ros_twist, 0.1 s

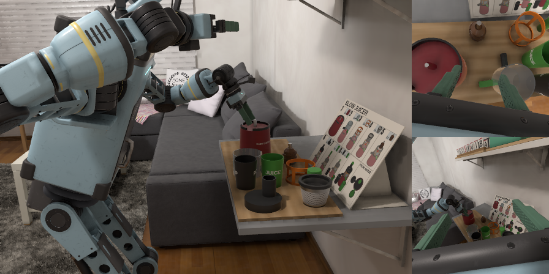R 330 -274 1316, 54 84 -7, 84 -54 8, 110. L 503 330 936, 48 -15 -86, -30 -95 0, 68. Base. Camera 286 -1223 1356, 2 95 -30, 100 -4 -4

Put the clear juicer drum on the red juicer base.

right_twist: {linear: {x: 0.000, y: 0.000, z: 0.000}, angular: {x: 0.00, y: 0.00, z: 0.00}}
right_gripper: {position: 0.110}
left_twist: {linear: {x: -0.043, y: -0.171, z: -0.056}, angular: {x: 0.06, y: 0.32, z: -0.52}}
left_gripper: {position: 0.068}
cmd_vel: {linear: {x: 0.000, y: 0.000}, angular: {z: 0.00}}
